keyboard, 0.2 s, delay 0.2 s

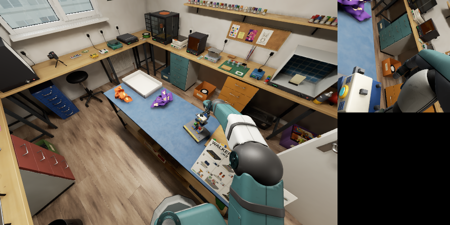R 275 641 512, 22 97 6, -11 -4 99, 47, tips 16 5 125, 15 90 126, 6 43 74. Base. Head 77 52. Camera 1688, 0 79 62, 100 0 0

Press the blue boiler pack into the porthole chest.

> d1 f6 w1 k1 e5 j4 x7 thumb 0 1 0 index 0 -1 0
